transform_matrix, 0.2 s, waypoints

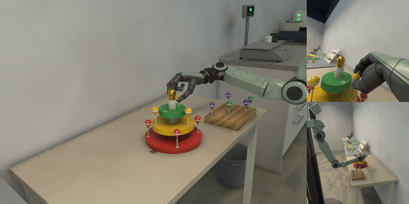R 585 360 170, -8 74 -67, 59 58 57, 21, tips 19 36 148, 31 76 151, 8 75 149, -13 51 67. Camera -224 1068 547, 76 -55 -35, -60 -80 -6
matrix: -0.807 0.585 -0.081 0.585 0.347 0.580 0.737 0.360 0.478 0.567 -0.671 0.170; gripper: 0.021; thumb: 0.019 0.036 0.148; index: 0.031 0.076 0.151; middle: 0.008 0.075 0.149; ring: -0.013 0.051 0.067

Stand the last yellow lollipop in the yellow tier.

matrix: -0.810 0.581 -0.082 0.588 0.344 0.583 0.737 0.361 0.476 0.568 -0.671 0.158; gripper: 0.006; thumb: 0.021 0.046 0.146; index: 0.030 0.068 0.148; middle: 0.008 0.072 0.148; ring: -0.013 0.051 0.068
